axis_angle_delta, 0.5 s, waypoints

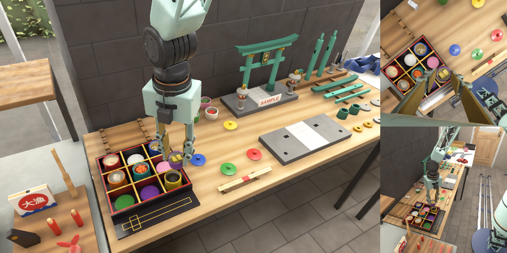R 162 -701 916, -2 -1 -100, -71 70 1, 49. Base. Camera 349 -229 1468, -33 -68 -66, -90 43 1

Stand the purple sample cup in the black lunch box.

position: 9.5 2.0 -1.5; rotation: -0.06 -1.00 0.02 1.1; gripper: 4.5
base: 0.0 0.0 0.0
